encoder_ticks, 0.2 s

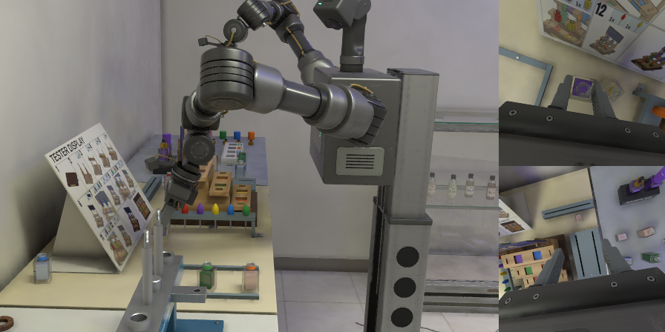R joints 150 44 -115 129 -75 20 -8, 458 -289 333, 42 0 -91, 0 -100 0, 62. L joints 112 39 -123 125 -65 -22 -1, 523 286 77, 42 5 -90, 12 -99 0, 32. Torso joints 713. Base. Camera 317 1530 529, 0 -97 -24, -100 -1 2
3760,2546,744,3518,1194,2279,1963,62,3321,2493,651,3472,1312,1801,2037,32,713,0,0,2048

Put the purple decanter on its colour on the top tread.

3759,2545,744,3518,1194,2278,1963,62,3383,2425,683,3551,1262,1853,2176,0,713,0,0,2048
